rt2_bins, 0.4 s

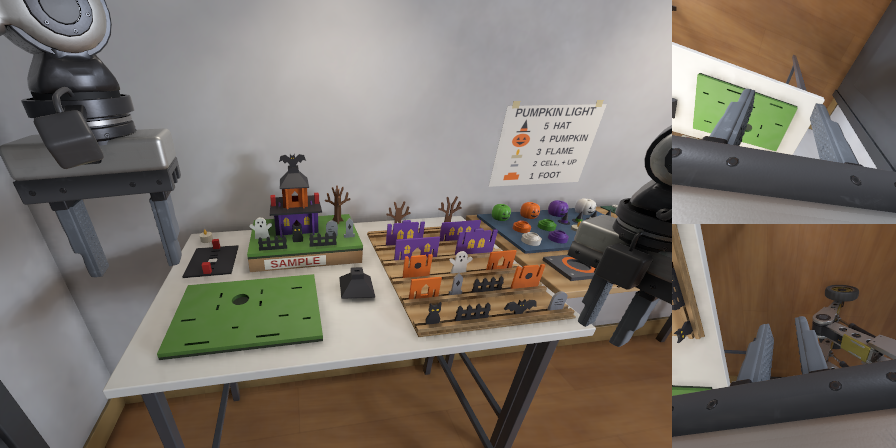R 329 -399 197, 0 1 -100, -98 -21 0, 24. L 434 121 302, 0 0 -100, -6 100 0, 58. Base. Head -13 27. Camera 129 -20 472, 87 -20 -45, -22 -98 0

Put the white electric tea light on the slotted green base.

0 128 128 128 128 128 128 199 142 190 90 129 128 135 119 128 128 128 128 128
